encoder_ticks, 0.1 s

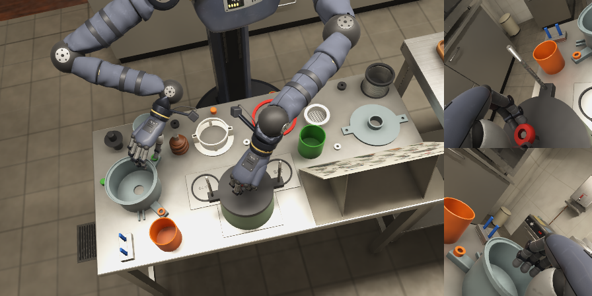R joints 32 76 -68 134 -1 -101 115, 410 -423 122, 25 -33 -91, 55 -72 42, 42, tips 15 18 124, 21 75 125, 4 75 125, -12 76 122, -27 78 109. L joints 84 -5 -90 54 84 -50 3, 609 -181 185, -1 0 -100, -53 85 0, 22, tips 15 -27 124, 24 -64 125, 6 -64 125, -10 -43 56, -22 -42 51. Torso joints 691. Base. Camera 1023 -286 1178, -47 7 -88, 32 94 -9
2407,2910,1271,3567,2041,898,3356,42,15,18,124,21,75,125,4,75,125,-12,76,122,-27,78,109,3004,1985,1025,2666,2999,1476,2078,22,15,-27,124,24,-64,125,6,-64,125,-10,-43,56,-22,-42,51,691,0,0,2048

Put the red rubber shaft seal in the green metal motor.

2407,2910,1271,3567,2041,898,3357,42,15,18,124,21,75,125,4,76,125,-12,76,122,-27,78,109,2998,1984,1024,2663,2996,1481,2075,8,17,-40,120,23,-57,123,6,-58,123,-10,-43,55,-22,-41,51,691,0,0,2048
